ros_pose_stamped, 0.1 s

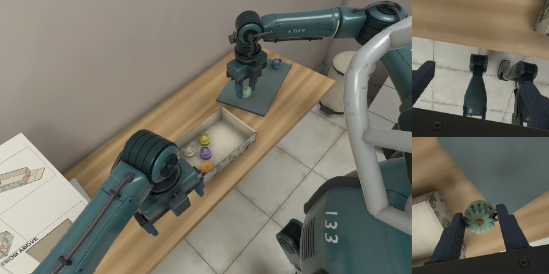R 502 -240 917, 1 -1 -100, -16 -99 1, 41. L 352 162 971, 0 1 -100, -6 -100 -1, 110. Base. Camera 142 222 1477, 47 -37 -80, -70 -70 -9
right_pose: {position: {x: 0.5019, y: -0.2401, z: 0.9167}, orientation: {x: 0.997, y: -0.078, z: 0.005, w: 0.003}}
right_gripper: {position: 0.0408}
left_pose: {position: {x: 0.3517, y: 0.1620, z: 0.9708}, orientation: {x: -1.000, y: 0.030, z: -0.001, w: 0.003}}
left_gripper: {position: 0.1100}
base: {forward: 0.0000, left: 0.0000, turn_left: 0.000}

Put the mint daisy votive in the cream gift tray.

right_pose: {position: {x: 0.4836, y: -0.1880, z: 0.9157}, orientation: {x: 0.998, y: -0.065, z: 0.001, w: -0.001}}
right_gripper: {position: 0.0376}
left_pose: {position: {x: 0.3518, y: 0.1620, z: 0.9708}, orientation: {x: -1.000, y: 0.030, z: -0.001, w: 0.003}}
